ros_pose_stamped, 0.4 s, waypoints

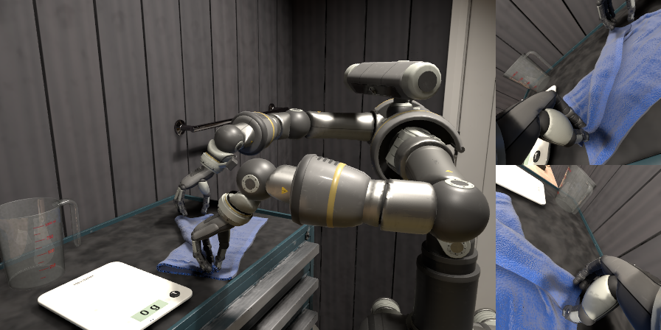R 687 253 1000, 0 0 -100, 90 44 0, 34, tips 13 16 104, 18 62 105, 3 63 105, -10 63 102, -23 66 92. L 556 490 987, 0 0 -100, -100 9 0, 0, tips 11 -30 106, 14 -44 106, 2 -43 106, -10 -39 102, -23 -40 92. Camera 308 1177 1353, 24 -94 -23, -97 -24 -2
right_pose: {position: {x: 0.6873, y: 0.2531, z: 0.9996}, orientation: {x: 0.528, y: 0.849, z: 0.000, w: 0.001}}
right_gripper: {position: 0.0344}
right_thumb: {thumb_x: 0.0126, thumb_y: 0.0158, thumb_z: 0.1045}
right_index: {index_x: 0.0176, index_y: 0.0624, index_z: 0.1054}
right_middle: {middle_x: 0.0034, middle_y: 0.0632, middle_z: 0.1051}
right_ring: {ring_x: -0.0104, ring_y: 0.0635, ring_z: 0.1023}
right_little: {little_x: -0.0231, little_y: 0.0656, little_z: 0.0918}
left_pose: {position: {x: 0.5560, y: 0.4900, z: 0.9867}, orientation: {x: 0.673, y: -0.740, z: -0.001, w: 0.000}}
left_gripper: {position: 0.0005}
left_thumb: {thumb_x: 0.0111, thumb_y: -0.0304, thumb_z: 0.1056}
left_index: {index_x: 0.0145, index_y: -0.0444, index_z: 0.1059}
left_middle: {middle_x: 0.0023, middle_y: -0.0425, middle_z: 0.1055}
left_ring: {ring_x: -0.0105, ring_y: -0.0387, ring_z: 0.1025}
left_little: {little_x: -0.0231, little_y: -0.0402, little_z: 0.0920}

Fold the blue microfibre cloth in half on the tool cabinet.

right_pose: {position: {x: 0.6860, y: 0.2529, z: 0.9866}, orientation: {x: 0.529, y: 0.849, z: 0.002, w: 0.002}}
right_gripper: {position: 0.0349}
right_thumb: {thumb_x: 0.0127, thumb_y: 0.0153, thumb_z: 0.1045}
right_index: {index_x: 0.0176, index_y: 0.0623, index_z: 0.1055}
right_middle: {middle_x: 0.0034, middle_y: 0.0632, middle_z: 0.1047}
right_ring: {ring_x: -0.0105, ring_y: 0.0640, ring_z: 0.1023}
right_little: {little_x: -0.0231, little_y: 0.0660, little_z: 0.0919}
left_pose: {position: {x: 0.5558, y: 0.4898, z: 0.9869}, orientation: {x: 0.673, y: -0.740, z: -0.001, w: 0.000}}
left_gripper: {position: 0.0000}
left_thumb: {thumb_x: 0.0144, thumb_y: -0.0510, thumb_z: 0.0976}
left_index: {index_x: 0.0161, index_y: -0.0312, index_z: 0.1009}
left_middle: {middle_x: 0.0034, middle_y: -0.0370, middle_z: 0.1027}
left_ring: {ring_x: -0.0105, ring_y: -0.0393, ring_z: 0.1024}
left_little: {little_x: -0.0232, little_y: -0.0408, little_z: 0.0919}
